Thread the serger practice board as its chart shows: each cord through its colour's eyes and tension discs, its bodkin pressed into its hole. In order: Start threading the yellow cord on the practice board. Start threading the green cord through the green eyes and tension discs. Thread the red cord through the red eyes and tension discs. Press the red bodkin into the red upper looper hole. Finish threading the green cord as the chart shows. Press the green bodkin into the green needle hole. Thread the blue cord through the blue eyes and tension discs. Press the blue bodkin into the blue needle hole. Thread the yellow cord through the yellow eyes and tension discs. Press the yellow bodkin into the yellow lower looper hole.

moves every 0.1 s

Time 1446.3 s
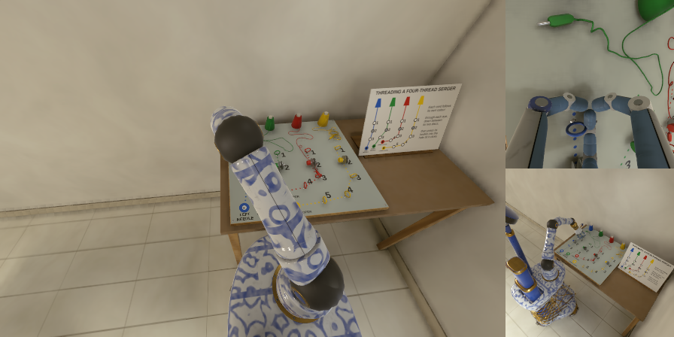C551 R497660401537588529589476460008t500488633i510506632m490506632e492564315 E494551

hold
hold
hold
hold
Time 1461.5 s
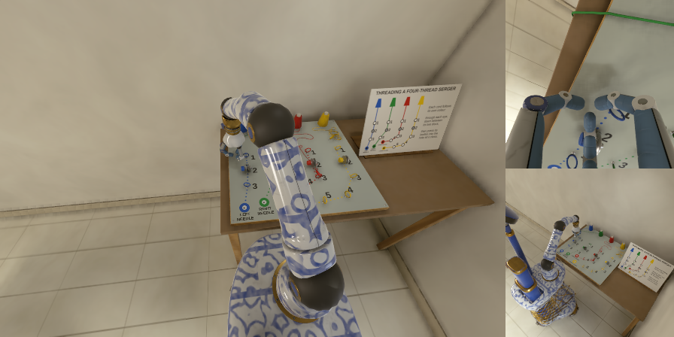C551 R481659391500600500600500505018t500483633i514508632m485509632e509562323 E494551

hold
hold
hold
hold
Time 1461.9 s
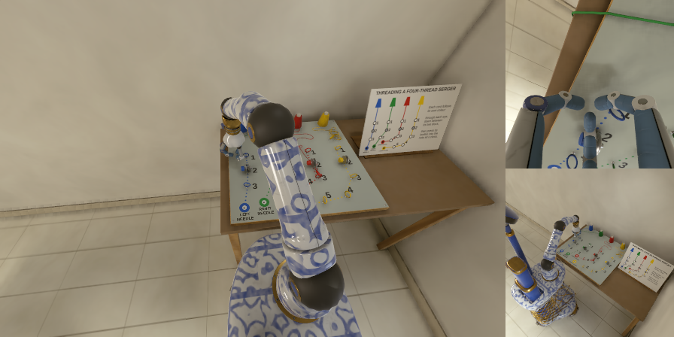C551 R481659391500600500600500506018t500483633i514508632m485509632e509562323 E494551

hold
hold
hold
R500491500t500498500i502501500m498501500
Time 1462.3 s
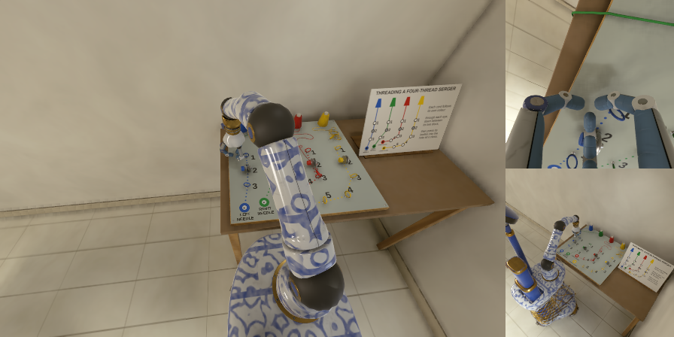C551 R481659391500600500600500505018t500483633i514508632m485509632e509562323 E494551

R500481499
R501472497
R501467496
R500464495
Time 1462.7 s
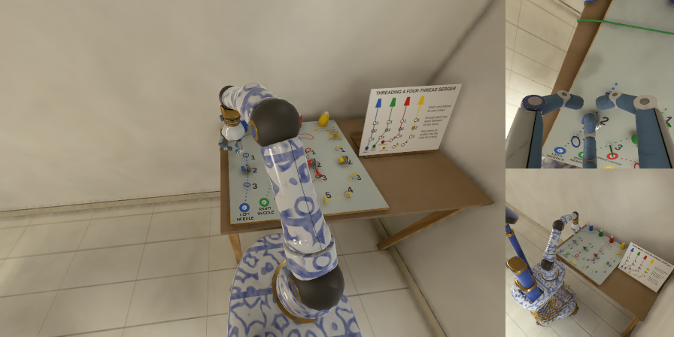C551 R481646390500600500600500505022t500481633i516509632m483510633e510558319 E494551

R500464493
R500468493
R501474494
R501485496
